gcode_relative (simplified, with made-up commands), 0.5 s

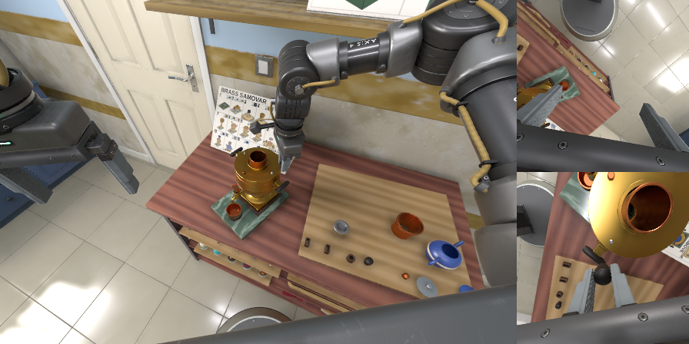R 530 -141 1079, 0 0 -100, 100 5 0, 23. L 325 208 1302, 0 0 -100, 0 100 0, 110. Camera 127 -10 1538, 64 -9 -77, -13 -99 0

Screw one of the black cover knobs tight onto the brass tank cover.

T1 G91 G1 X13.7 Y21.2 Z-13.5 A0.2 B0.0 C3.9 S12.5
